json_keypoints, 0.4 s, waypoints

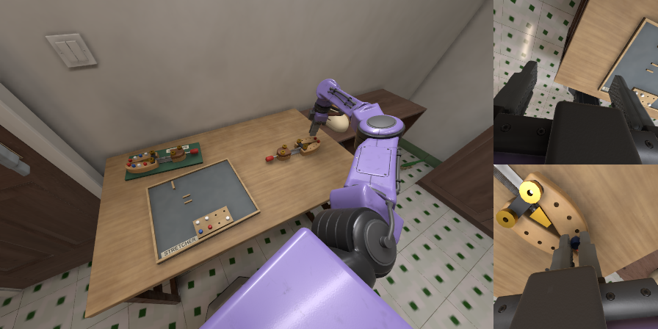R 421 -728 76, 0 1 -100, 71 -70 -1, 12. L 601 240 316, 0 0 -100, 0 -100 0, 94. Base. Head -39 49. Camera 111 -50 593, 51 -41 -75, -63 -78 0
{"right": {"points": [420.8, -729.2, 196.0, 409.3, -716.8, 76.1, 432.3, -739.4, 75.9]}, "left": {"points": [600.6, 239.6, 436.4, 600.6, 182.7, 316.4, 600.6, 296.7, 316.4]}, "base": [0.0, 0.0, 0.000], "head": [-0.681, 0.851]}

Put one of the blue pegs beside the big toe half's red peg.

{"right": {"points": [421.3, -731.1, 190.8, 414.1, -724.0, 70.8, 428.3, -738.0, 70.7]}, "left": {"points": [600.3, 239.8, 436.5, 600.3, 182.8, 316.5, 600.3, 296.8, 316.5]}, "base": [0.0, 0.1, 0.000], "head": [-0.680, 0.851]}
